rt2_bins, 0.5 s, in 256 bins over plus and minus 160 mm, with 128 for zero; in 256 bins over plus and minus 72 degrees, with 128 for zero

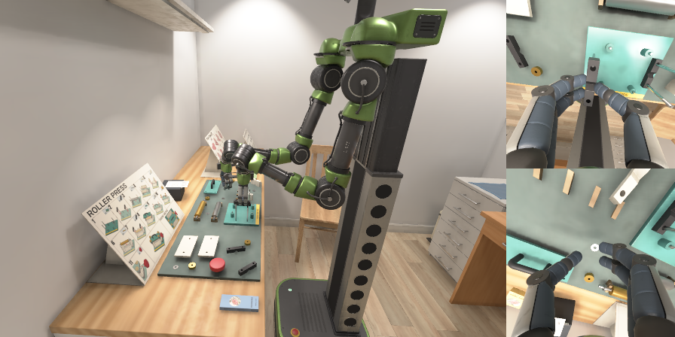R 553 -176 934, 1 0 -100, -50 86 0, 24, tips 0 -21 146, 12 20 146, -12 20 146. L 441 61 979, 0 5 -100, 3 -100 -5, 9, tips 0 13 145, 12 -13 146, -12 -14 146. Base. Camera 378 1008 1510, 2 -93 -37, -100 -4 3

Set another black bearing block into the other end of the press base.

0 128 128 128 128 128 128 207 128 128 128 128 128 128 128 128 128 128 128 99 128 128 128 255 128 128 128 128 128 128 128 128 128 128 128 128
